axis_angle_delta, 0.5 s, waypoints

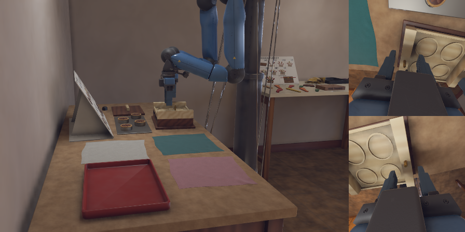R 293 -64 135, 0 0 -100, 0 -100 0, 50. L 342 138 135, 0 0 -100, 0 -100 0, 50. Base. Camera 546 1728 460, -14 -96 -24, -99 14 1

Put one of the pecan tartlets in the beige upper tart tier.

right position: 1.0 -1.4 0.6; rotation: 0.84 -0.40 -0.37 0.2; gripper: 6.3
left position: 1.9 -0.8 0.5; rotation: 0.71 -0.33 0.62 0.3; gripper: 6.6
base: 0.0 0.0 0.0
